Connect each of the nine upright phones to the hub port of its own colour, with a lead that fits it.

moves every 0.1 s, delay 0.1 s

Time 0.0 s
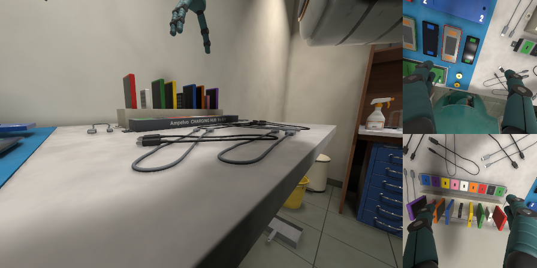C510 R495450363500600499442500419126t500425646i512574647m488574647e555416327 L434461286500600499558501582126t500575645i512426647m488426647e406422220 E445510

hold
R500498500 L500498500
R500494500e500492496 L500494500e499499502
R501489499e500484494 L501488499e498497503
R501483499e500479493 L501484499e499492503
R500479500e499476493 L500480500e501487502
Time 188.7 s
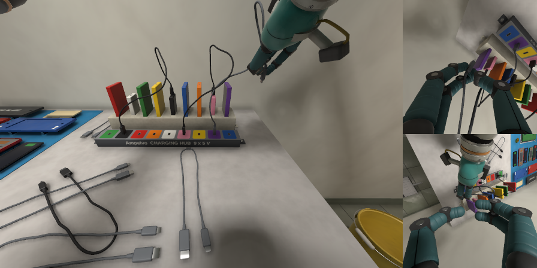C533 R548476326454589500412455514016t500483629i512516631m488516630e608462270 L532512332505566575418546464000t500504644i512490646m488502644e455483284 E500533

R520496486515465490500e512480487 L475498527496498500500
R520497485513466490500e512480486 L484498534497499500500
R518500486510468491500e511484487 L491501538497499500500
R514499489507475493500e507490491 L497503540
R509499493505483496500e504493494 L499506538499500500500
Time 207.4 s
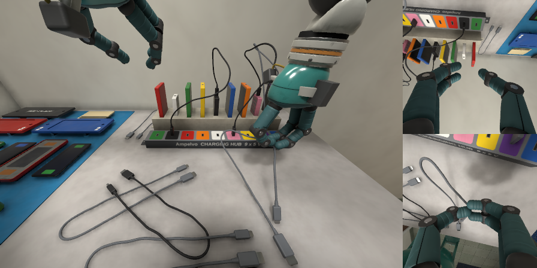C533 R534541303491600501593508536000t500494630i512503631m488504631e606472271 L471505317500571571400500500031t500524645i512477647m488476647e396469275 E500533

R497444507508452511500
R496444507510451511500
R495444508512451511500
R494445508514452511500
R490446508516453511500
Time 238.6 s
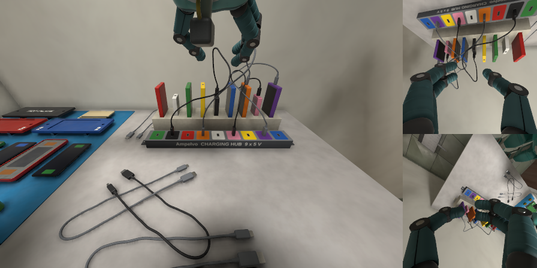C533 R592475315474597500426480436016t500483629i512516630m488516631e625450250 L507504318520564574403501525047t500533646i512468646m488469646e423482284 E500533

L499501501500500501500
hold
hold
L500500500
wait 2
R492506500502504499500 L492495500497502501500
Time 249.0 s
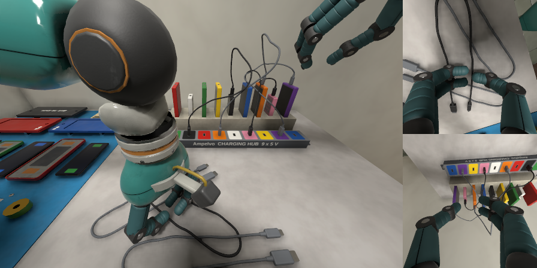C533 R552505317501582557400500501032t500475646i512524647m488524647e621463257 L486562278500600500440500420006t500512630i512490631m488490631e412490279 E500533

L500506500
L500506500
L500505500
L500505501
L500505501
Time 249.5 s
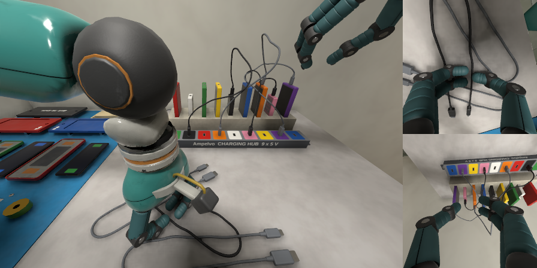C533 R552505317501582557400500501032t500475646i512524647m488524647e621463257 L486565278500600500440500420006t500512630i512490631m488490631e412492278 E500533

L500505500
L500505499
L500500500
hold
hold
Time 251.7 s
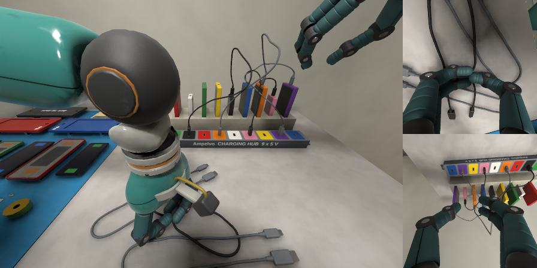C533 R552505317501582557400500501032t500475646i512524647m488524647e621463257 L486566278500600500440500420000t500507630i512496631m488496631e413493278 E500533

L500482500500504499500
L500475501500509497500
L499466502500516495500
L499461502501523494500
L499456504503531492500
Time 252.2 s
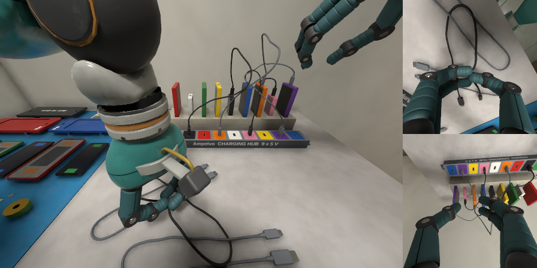C533 R552505317501582557400500501032t500475646i512524647m488524647e621463257 L486553279505600500427504432000t500506630i512496631m488496631e409486279 E500533

L500455506504538491500
L499455508506542490500
L499455509508544489500
L498455510510544488500
L498456511512544488500
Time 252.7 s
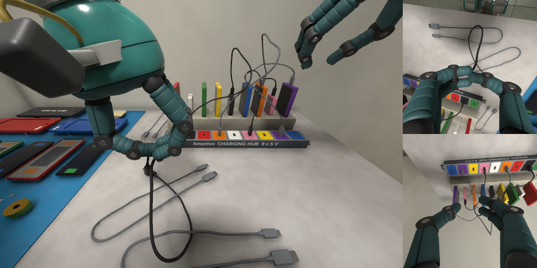C533 R552505317501582557400500501032t500475646i512524647m488524647e621463257 L486529283524597500403524499000t500506630i512496631m488496631e398472276 E500533

L498456512515543489500
L499456512517542489500e484485488
L499457512518542489500
L499457512520541489500
L498456511522540489500
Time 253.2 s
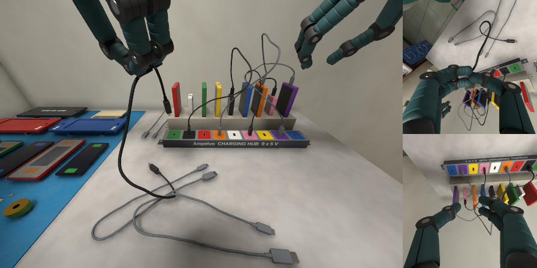C533 R552505317501582557400500501032t500475646i512524647m488524647e621463257 L486505289545589500439531573000t500506630i512496631m488496631e389464269 E500533

L498456509523538489500
L498456508522534490500
L499456506520529491500
L500457504516522493500e501491500
L500459503512515495500
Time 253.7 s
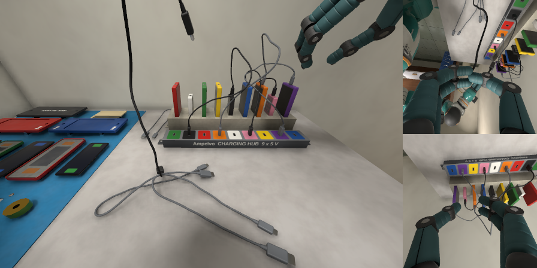C533 R552505317501582557400500501032t500475646i512524647m488524647e621463257 L485481293561579499498502600000t500506630i512496631m488496631e385463266 E500533

L500464502508509497500
L500471501504505498500
L500480500
L500487500
L500494500
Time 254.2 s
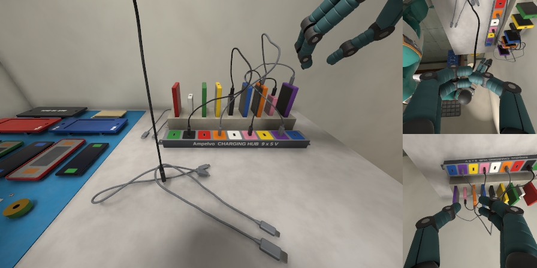C533 R552505317501582557400500501032t500475646i512524647m488524647e621463257 L485466294564576499511492599000t500506630i512496631m488496631e388457267 E500533

hold
L500500500
hold
hold
hold
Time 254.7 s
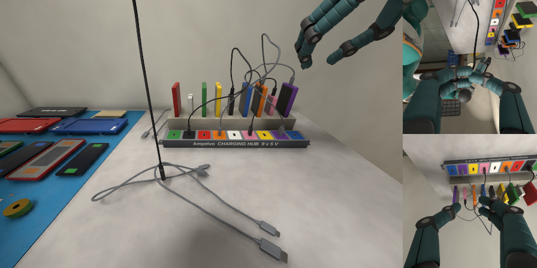C533 R552505317501582557400500501032t500475646i512524647m488524647e621463257 L485464294564576499510492599000t500506630i512496631m488496631e388456268 E500533

hold
hold
hold
hold
hold
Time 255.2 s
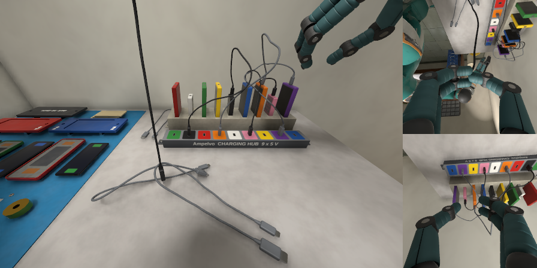C533 R552505317501582557400500501032t500475646i512524647m488524647e621463257 L485464294564576499510492599000t500506630i512496631m488496631e388456268 E500533

hold
hold
hold
hold
hold
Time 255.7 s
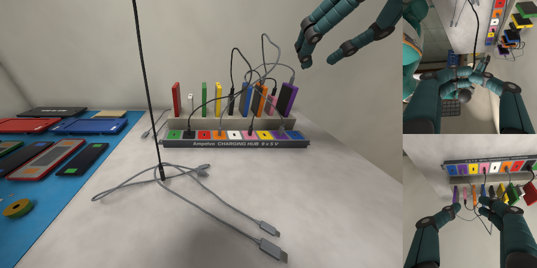C533 R552505317501582557400500501032t500475646i512524647m488524647e621463257 L485465294564576499510492599000t500506630i512496631m488496631e388456268 E500533

hold
hold
hold
L501500500
L504500497
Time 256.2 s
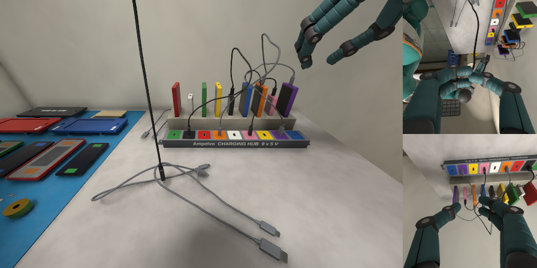C533 R552505317501582557400500501032t500475646i512524647m488524647e621463257 L485465294564576499510492599000t500506630i512496631m488496631e388456268 E500533

L507500494
L513500489
L518500485
L522500483e509492506
L523500483
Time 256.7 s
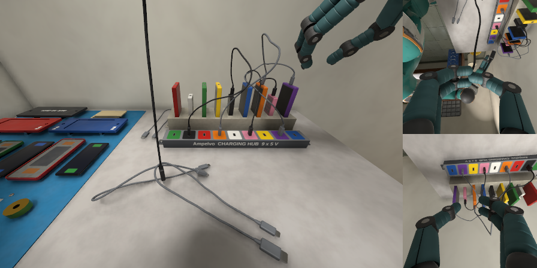C533 R552505317501582557400500501032t500475646i512524647m488524647e621463257 L492465289564577499510492599000t500506630i512496631m488496631e390455269 E500533

L522500482
L520500483
L515499488
L510500492
L504500496
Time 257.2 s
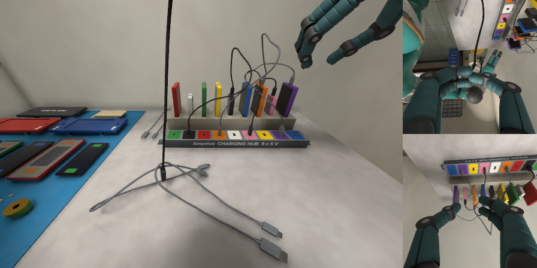C533 R552505317501582557400500501032t500475646i512524647m488524647e621463257 L502465281564577499510492599000t500506630i512496631m488496631e396452273 E500533

hold
hold
L500500500
hold
hold
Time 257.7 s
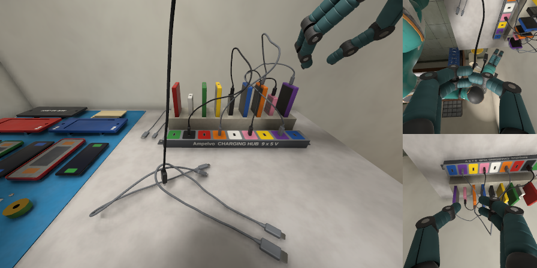C533 R552505317501582557400500501032t500475646i512524647m488524647e621463257 L502465280564577499510492599000t500506630i512496631m488496631e397451274 E500533

hold
hold
hold
L497500505
L494500510
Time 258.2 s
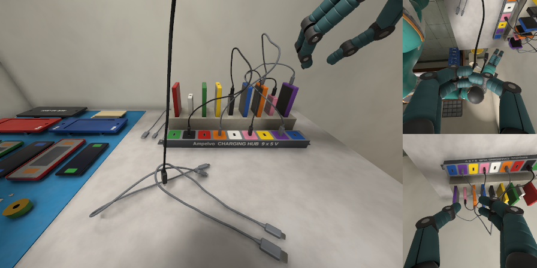C533 R552505317501582557400500501032t500475646i512524647m488524647e621463257 L502465280564577499510492599000t500506630i512496631m488496631e397451274 E500533

L489501518
L485501525
L483502529
L482503531e495505497
L483503532e497504498
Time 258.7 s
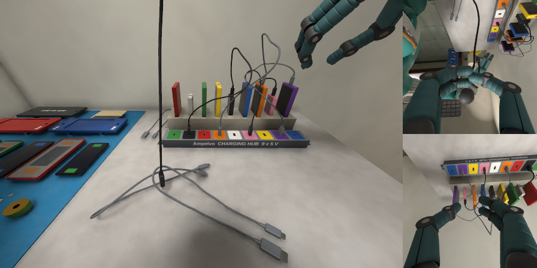C533 R552505317501582557400500501032t500475646i512524647m488524647e621463257 L496465292565576499511493599000t500506630i512496631m488496631e395455273 E500533

L485504533e500505500
L488506534e503506503
L489507534
L491508532
L492506530
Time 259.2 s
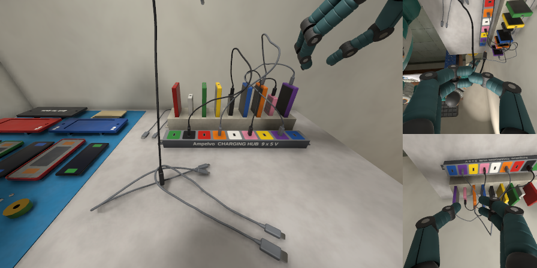C533 R552505317501582557400500501032t500475646i512524647m488524647e621463257 L488468310565576498511493599000t500506630i512496631m488496631e395458273 E500533

L494505523
L496503515
L498502507
hold
hold
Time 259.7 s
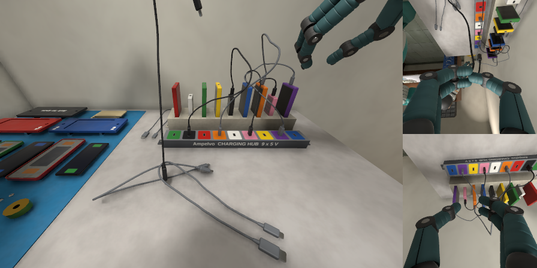C533 R552505317501582557400500501032t500475646i512524647m488524647e621463257 L486470319565576499511493599000t500506630i512496631m488496631e398460276 E500533

hold
hold
hold
hold
hold
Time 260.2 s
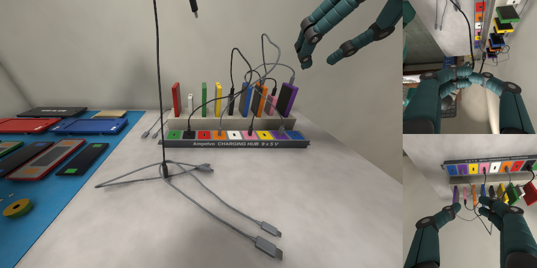C533 R552505317501582557400500501032t500475646i512524647m488524647e621463257 L486470319565576499511492599000t500506630i512496631m488496631e398460275 E500533

hold
hold
hold
hold
hold
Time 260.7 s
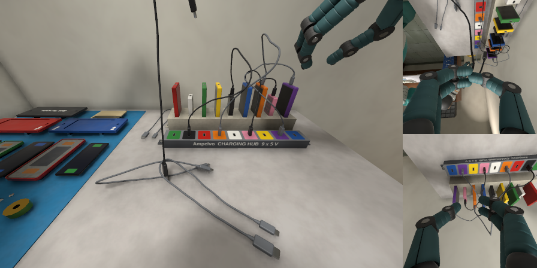C533 R552505317501582557400500501032t500475646i512524647m488524647e621463257 L486470319565576499511492599000t500506630i512496631m488496631e398460275 E500533

L500503501
L500507503
L500514505
L500519506
L500522506e498508499
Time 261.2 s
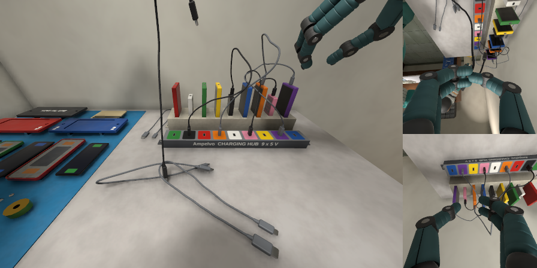C533 R552505317501582557400500501032t500475646i512524647m488524647e621463257 L486474320565576499511492599000t500506630i512496631m488496631e398461276 E500533

L500520506
L500515505
L500512503
hold
hold
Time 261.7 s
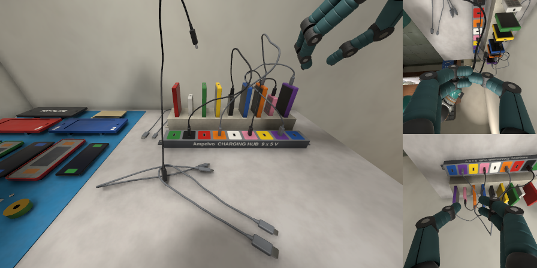C533 R552505317501582557400500501032t500475646i512524647m488524647e621463257 L486483323565576499511493599000t500506630i512496631m488496631e398466275 E500533

hold
L500500500
hold
hold
hold
